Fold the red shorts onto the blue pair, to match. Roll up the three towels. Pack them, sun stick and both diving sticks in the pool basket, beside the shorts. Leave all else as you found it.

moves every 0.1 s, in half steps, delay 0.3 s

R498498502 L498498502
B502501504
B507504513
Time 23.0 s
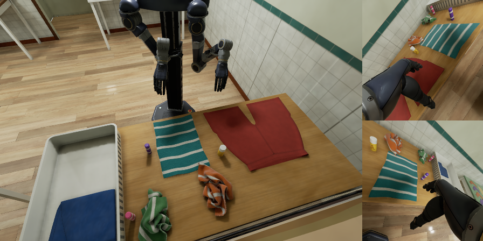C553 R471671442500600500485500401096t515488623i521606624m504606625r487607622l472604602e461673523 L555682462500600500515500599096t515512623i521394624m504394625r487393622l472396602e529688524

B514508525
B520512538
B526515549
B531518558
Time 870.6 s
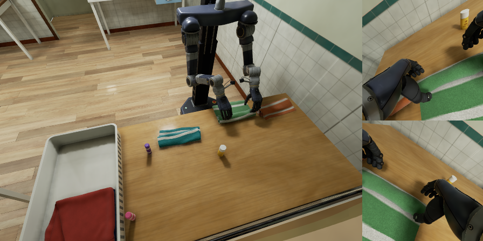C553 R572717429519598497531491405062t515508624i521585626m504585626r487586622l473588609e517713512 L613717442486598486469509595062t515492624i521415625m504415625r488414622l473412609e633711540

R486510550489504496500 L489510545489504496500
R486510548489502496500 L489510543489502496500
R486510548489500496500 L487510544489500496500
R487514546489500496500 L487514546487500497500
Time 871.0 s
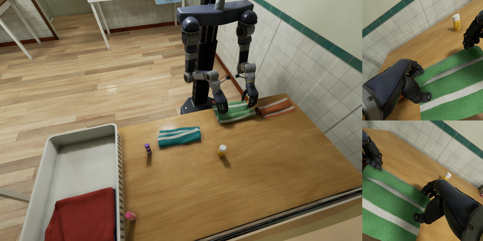C553 R568718441522597486526481406062t515508624i521585626m504585626r487586622l473588609e512716529 L611718453488597478473519595062t515492624i521415625m504415625r488414622l473412609e623716556

R487518546489500496500 L487518546487500497500
R487520546487500497500 L487520546487500497500e410476583
R489522541487500497500 L489522541489500496500e415466578
R492524537487500497500 L490522537489500496500e435462569
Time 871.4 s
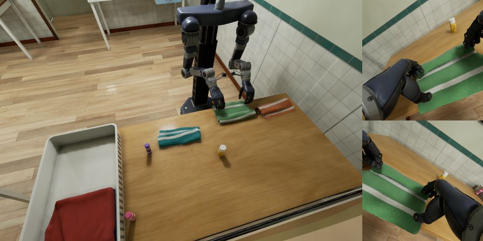C553 R566720451524594478525472407062t515508624i521585626m504585626r487586622l473588609e506715547 L608721462491594469474528592062t515492624i521415625m504415625r488414622l473412609e606715575

R492524530487500497500 L491524533487500497500e456464561
R494524522489500496500 L495526524487500497500e472472551
R497524513487500497500 L497524515487500497500e486476538
R499526504479500496500 L499524506480500494500
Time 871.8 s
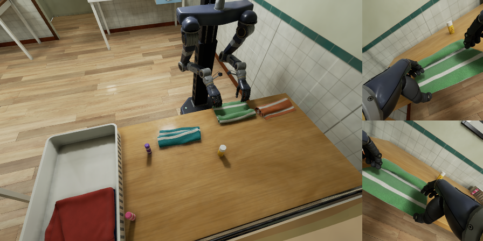C553 R563725459527591468524462411062t515508624i521585626m504585626r487586622l473588609e501710563 L606725471493591460476537589062t515492624i521415625m504415625r488414622l473412609e591707591

R500526500472500494500 L500526498472500494500
R501526496469500490500 L501528494468500493500
R504524491469500490500 L504524491467500491500
R506520489472500492500 L506518489472500492500
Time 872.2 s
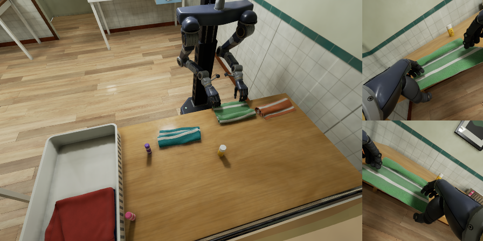C553 R563731461529585456523449417062t515508624i521585626m504585626r487586622l473588609e501706572 L606731473497585448477550583062t515492624i521415625m504415625r488414622l473412609e590703599

R506516489476500493500 L505516487476500495500
R503512487478500494500 L503514487480500494500
R503508487482500494500 L503510487483500496500
R500504492489500496500 L500504492489500498500
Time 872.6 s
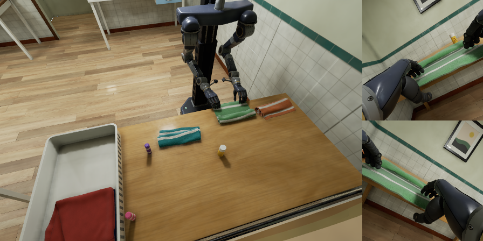C553 R564735458534571439519431430062t515508624i521585626m504585626r487586622l473588609e514703577 L607735470501571430481569570062t515492624i521415625m504415625r488414622l473412609e596704599

L500500498496500499500
hold
hold
R502500500t500505501i500498500m500496500r500496500l500495500 L498498498t500495500i500505500m500504500r500504500l500503500
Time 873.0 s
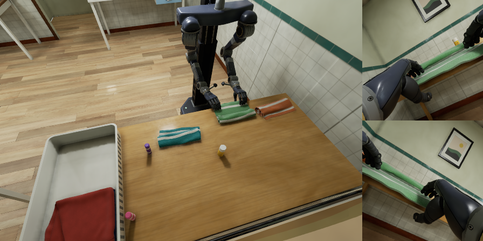C553 R564737455536563431517423438062t515508624i521585626m504585626r487586622l473588609e518704576 L607737467503563423483576562062t515492624i521415625m504415625r488414622l473412609e598706597

R502500498502498500500t500506501i500497500m500495500r500495500l500494500 L497498497t500494500i500506500m500505500r500505500l500504500
R500498498t500505500m500495500l500495500 L498496498m500505500r500505500l500504500
R498494502t500503500i500496500m500495500r500495500l500495500 L498496502t500496500i500505500m500505500r500505500l500503500
R499494504t500503500i500496500m500495500r500495500l500494500 L499494504t500496500i500505500m500505500r500505500l500503500
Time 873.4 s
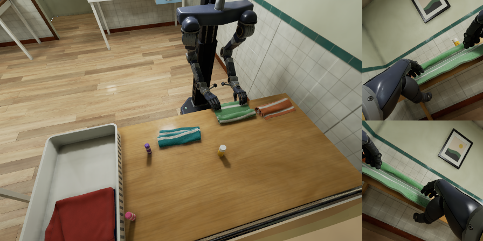C553 R565737455537563432517423438058t515511625i521584626m504583626r487584622l473584609e517704576 L607737467503563423483577562057t515489624i521418625m504417625r488416622l473415610e598706597

R499494504t500504500i500496500m500495500r500495500l500495500 L499494504t500496500i500505500m500505500r500505500l500503500
R499494504t500504500i500494500m500495500r500494499l500495500 L499494504t500496500i500504500m500505500r500505500l500503500
R499494504t500505500i500494500m500495500r500494499l500495500 L499494504t500496500i500504500m500505500r500505500l500503500
R499494504t500504500i500493500m500495500r500494500l500495500 L499494504t500496500i500504500m500505500r500505500l500503500
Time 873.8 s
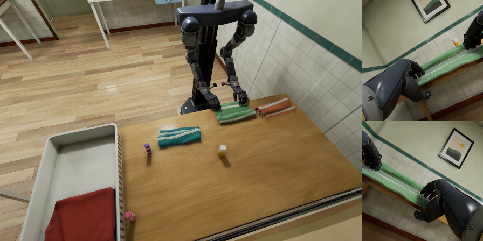C553 R564736455537564432517424438048t515515625i521580626m504576626r487578622l473577609e516704576 L607736467503563423483577562045t515484624i521424625m504423625r488423622l473419610e597706598

R499494504t500505500i500493500m499494500r500495500l500495500 L499494504t500496500i500504500m500505500r500505500l500503500
R499496504t500505500i500493500m499494500r500495500l500495500 Lt500496500i500504500m500505500r500505500l500503500
R499496504t500506500i500493500m500494500r500495500l500495500 L499496504t500496500i500504500m500505500r500505500l500503500
R498494502t500506500i500493500m500494500r500495500l500495500 L499494504t500496500i500504500m500505500r500505500l500503500
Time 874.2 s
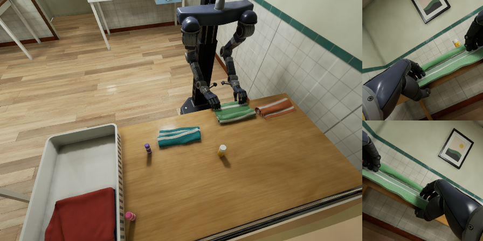C553 R564735456537564432517424438035t515521625i521572626m504570626r487570622l473571609e516703577 L607735468503563423483577562035t515479624i521429625m504430625r488429622l473423610e597705599

R498494502t500506500i500493500m500494500r500495500l500495500 L499494504t500496500i500504500m500505500r500505500l500504500
R499494504t500506499i500492499m500494499r500495500l500496500 L499494504t500496500i500504500m500505500r500505500l500504500
R499494504t500506499i500492499m500494499r500495500l500496500 L499494504t500496500i500504500m500505500r500505500l500504500
R499494504t500505500i500493500m500494500r500495500l500496500 L499494504t500496500i500504500m500505500r500505500l500505500
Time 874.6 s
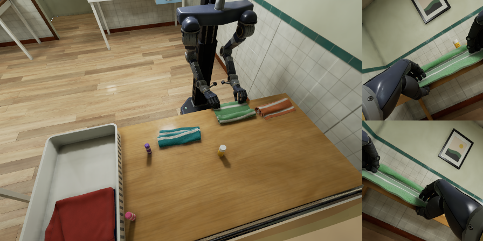C553 R564734457537564432517424438020t515528625i521563626m504563626r487564622l473565609e516703578 L607734469503563423483577562024t515474624i521434625m504436625r488436622l473427610e597705599

R499496504i500495500m500495500r500495500l500496500 L499496504t500496500i500504500m500505500r500505500l500505500
R499496504t500504500i500494499m500495500r500495500l500495500 L499496504t500496500i500504500m500505500r500505500l500505500
R499494504t500505500i500494499m500494500r500495500l500495500 L499494504t500496500i500505500m500505500r500505500l500506500
R497494507t500506500i500495499m500494500r500495500l500495500 L499494504t500495500i500505500m500505500r500505500l500506500
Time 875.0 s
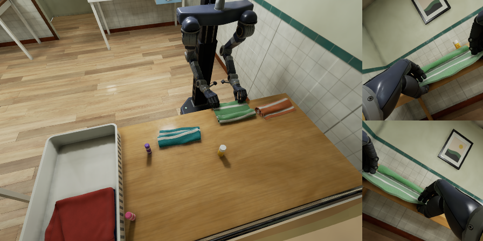C553 R564733458537564432517424438006t515534624i521554626m504556626r487558622l473559609e515702578 L606733469503563423483577562014t515470624i521439625m504442625r488442622l473432610e597704600

Rt500507500m500493499r500495500l500495500 L497494505t500495500i500505500m500505500r500505500l500506500
R500498502t500510497i499494498m501495497r500495500l500495500 Lt500495500i500505500m500506500r500505500l500506500
R500498502t502523492i498487495m501491496 Lt500494500i500506500r500504500l500506500
Rt503534485i497481492m502488494 Lt500492499i500507499l500506500
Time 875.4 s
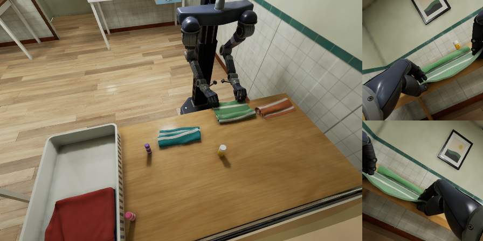C553 R564732459537564432517424438002t515535626i522551626m503552627r487551622l473553609e515702579 L606732470503563423483577562003t515465625i521445626m504448626r488448622l473440610e596703601

Rt504537483i497480491m501487494 Lt500490497m500505498l500507499
Lt502477492i499512496m501508496
Lt503466485i498518492m501511493
Lt504463483i498520491m501512493
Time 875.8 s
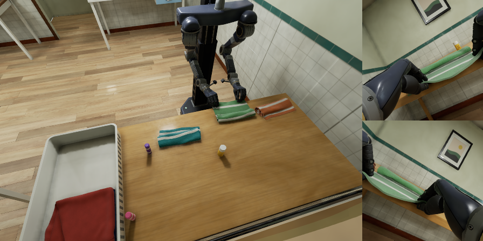C553 R564731459537564432517424438000t516536626i522549625m506550627r487547622l473549609e515702580 L606731470503563423483577562001t515465626i521448626m504450627r488453622l472447610e596703601

Rm500488493
hold
hold
hold
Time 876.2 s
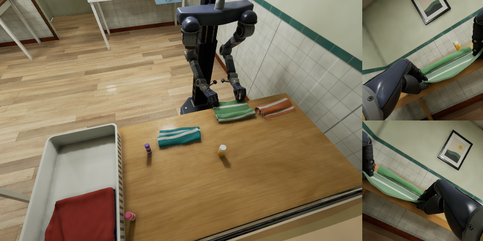C553 R564731459537564432517424438000t516536626i522549625m505550627r487547622l473549609e515702580 L606731470503563423483577562000t515463625i520448626m504450627r488453622l472451609e596703601

R500492498 L502490500
R499482496 L502482498
R499476496500502500500 L501478496502498500500
R501474496 L501474496502498502500
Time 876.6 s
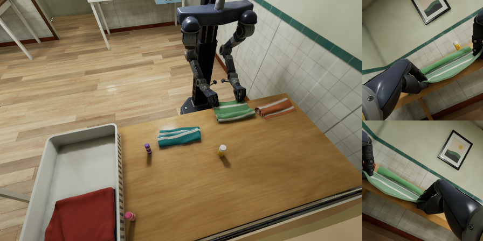C553 R564731459537564432517424438000t516537626i522549625m505550627r487547622l473549609e515702580 L606730470503563423483577562000t515462625i520448626m506450627r488453622l472451609e596703601

R502472491504500501500 L503472493504500501500
R502470489507500503500 L504470489507500503500
R501470487509500502500 L503470485509500502500
R502470483509500502500 L503470485509500502500
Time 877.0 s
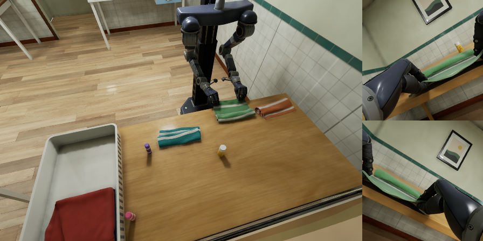C553 R564725457536565433517425436000t516537626i522549625m505549626r487547622l473549609e512702579 L607725469503565424482575564000t515462625i520448626m506450627r488453622l472451609e594703601

R504470483511500502500 L504470483511500502500
R504470481511500504500 L506470480511500504500
R506470478513500503500 L507470478513500503500
R507472474515500503500 L507472476513500503500
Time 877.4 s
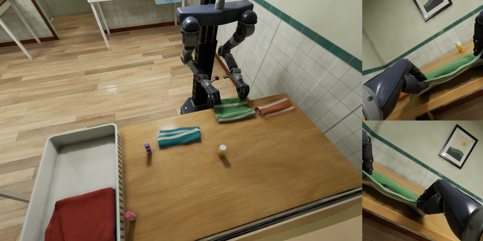C553 R565719454535570438519430431000t516537626i522549625m505549626r487547622l473549609e505707572 L607719465502571429481570569000t515462625i520448626m506450627r488453622l472451609e592705596

R509474474513500505500 L509474474513500505500
R509476474513500505500 L508476472515500505500
R508478472515502505500 L508478472515500505500
R508482470517500504500 L508482470515500505500
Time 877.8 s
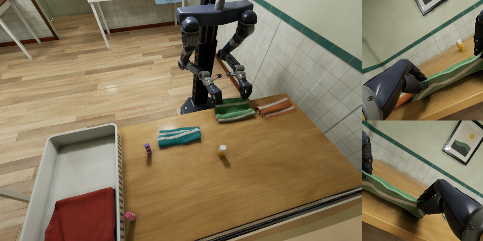C553 R566713448533577446521438424000t516537626i522550625m505549626r487547622l473549609e502712558 L609713460499578437479561576000t515462625i520448626m506450627r488453622l472451609e591709586

R510484469519500504500 L508484470517502504500
R509486467520500506500 L510486469520500506500
R509486467518500506500 L511488467520500506500
R507488468515500505500 L510490469517500504500
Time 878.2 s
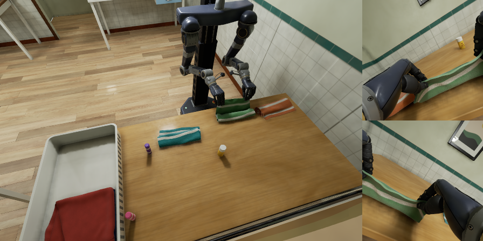C553 R568710442530585457522450416000t516537626i522550625m505548626r487547622l473549609e507716543 L611710453496585448477550583000t515462625i520448626m506450627r488453622l472451609e606716571

R504492481511500502500 L504492483511500502500e571484448
L499494496
hold
hold
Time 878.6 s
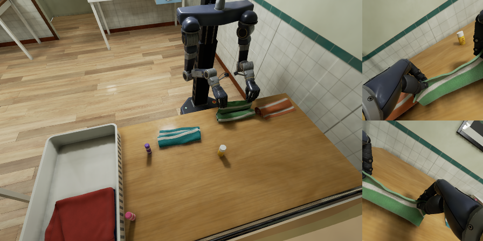C553 R570708435527591467524461411000t516537626i522550626m505548626r487547622l473549609e513716529 L613708447494591459475539589000t515462625i520448626m506451627r488453622l472451609e631714555

hold
hold
R500500500 L500500500
L500500500
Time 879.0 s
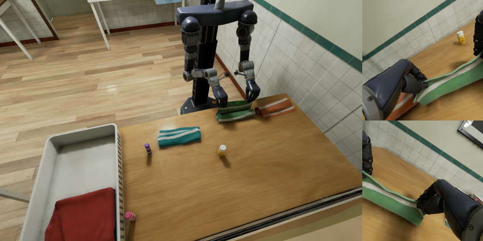C553 R570708436527590467524461411000t516537626i522550626m505548626r487547622l473549609e513716529 L613708447494591459475539589000t515462625i520448626m506451627r488453622l472451609e631714555

hold
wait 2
R502502489511502504500 L503500487511502504500
R506504478522504507500 L506502472522504506500
R508504472526504507500 L511504465526504507500
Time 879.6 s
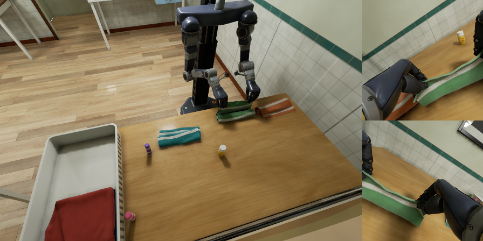C553 R570708435527590467524461411000t516537626i522550626m505548626r487547622l473549609e513716529 L613708447494591459475539589000t515462625i520448626m506451627r488453622l472451609e631714555

R509506474528506506500 L509506467526506507500
R506506478528506506500 L506504472526506507500
R504506481526504507500 L507506474526504507500
R506510480526504507500 L507512474528504506500
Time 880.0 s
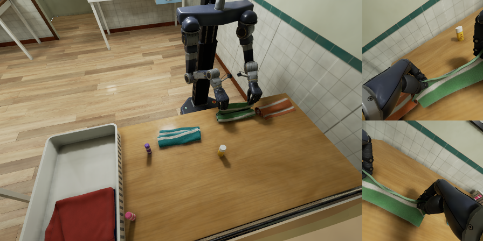C553 R571709431523596482523477406000t516537626i522550626m505548626r487547622l473549609e518713514 L614709441489596474477523594000t515462625i520448626m506451627r488453622l473451609e643706539

R506516478528504506500 L506516472528504506500
R506520480530504506500 L506518472528504506500
R504520483528504506500 L507520476528504504500
R503520485526504505500 L506520480526504505500
